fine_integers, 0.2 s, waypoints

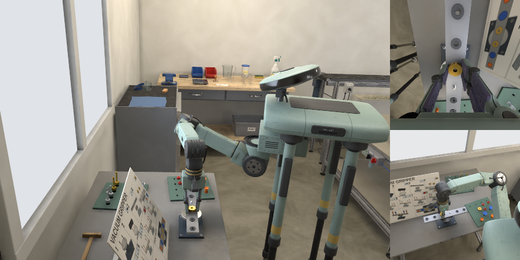R 449 337 120, 0 1 -100, 96 29 0, 28. Base. Camera 232 1404 860, 19 -91 -36, -98 -21 4
44913,33720,12018,-18736,-25181,-83,2764,0,0,0

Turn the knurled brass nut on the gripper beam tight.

45003,33663,12021,-24455,-19697,-92,24,10,0,0
